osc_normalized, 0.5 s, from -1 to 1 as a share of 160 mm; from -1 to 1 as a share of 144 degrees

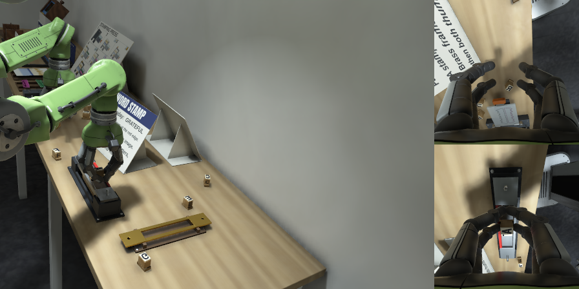R 340 -74 82, 0 0 -100, -98 18 0, 0, tips 18 -7 146, 18 6 146, -18 18 147, -18 -18 147. L 402 302 93, 0 -1 -100, -92 39 0, 40, tips 18 28 147, 18 -28 147, -18 -28 147, -18 28 147. Base. Camera -80 -794 600, 69 59 -43, 70 -69 18

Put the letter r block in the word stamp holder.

[0.002, 0.002, -0.001, 0.000, 0.000, 0.000, 0.99, 0.000, 0.000, 0.000, 0.000, 0.000, 0.000, 0.000, 0.000, 0.000, 0.000, 0.000, 0.000, 0.074, 0.511, -0.141, 0.002, 0.000, 0.306, 0.37, 0.000, 0.000, 0.000, 0.000, 0.000, 0.000, 0.000, 0.000, 0.000, 0.000, 0.000, 0.000, 0.000, 0.000, 0.000]
